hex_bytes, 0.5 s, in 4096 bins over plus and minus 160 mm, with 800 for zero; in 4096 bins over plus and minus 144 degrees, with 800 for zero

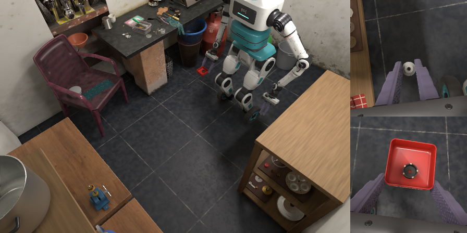R 217 1613 1853, -39 88 -29, -59 0 81, 90. L 650 1623 1283, -29 92 -25, -66 0 76, 25. Base. Camera 2040, -4 79 62, 100 5 0

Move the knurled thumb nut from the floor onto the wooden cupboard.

80A7FB8098008008005297F17F9803800800800FFD8A77FD7E7
